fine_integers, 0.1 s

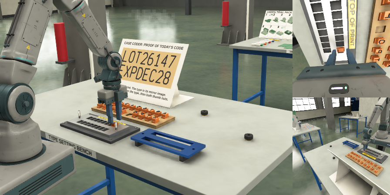R 458 -75 52, 0 -1 -100, 98 -20 1, 33. Base. Camera -609 -857 535, 82 49 -29, 50 -86 -5
45832,-7526,5166,24288,19783,-44,3269,0,0,0

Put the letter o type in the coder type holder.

48646,-7648,7204,24295,19794,-74,3269,-1,0,0
